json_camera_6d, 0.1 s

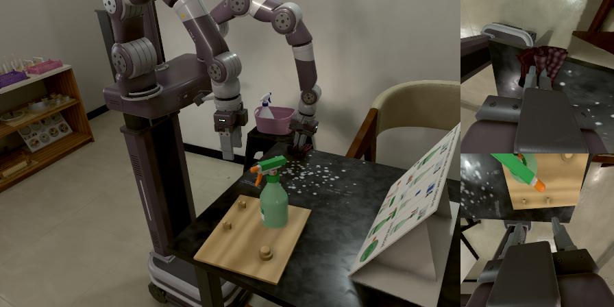R 6 -12 1001, 9 86 50, -33 50 -80, 56. L 265 -27 1449, -10 82 56, 83 38 -41, 8. Base. Camera 1488, -10 -86 -49
{"right": {"position": [0.006, -0.012, 1.001], "rotation": [0.938, 0.097, -0.332, -0.335, 0.497, -0.801], "gripper": 0.056}, "left": {"position": [0.265, -0.027, 1.449], "rotation": [0.550, -0.429, 0.717, 0.830, 0.379, -0.410], "gripper": 0.008}, "base": [0.000, 0.000, 0.000]}

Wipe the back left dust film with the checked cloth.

{"right": {"position": [0.007, -0.012, 1.001], "rotation": [0.938, 0.098, -0.332, -0.335, 0.497, -0.800], "gripper": 0.056}, "left": {"position": [0.308, -0.012, 1.422], "rotation": [0.558, -0.437, 0.705, 0.829, 0.323, -0.456], "gripper": 0.006}, "base": [0.000, 0.000, 0.000]}
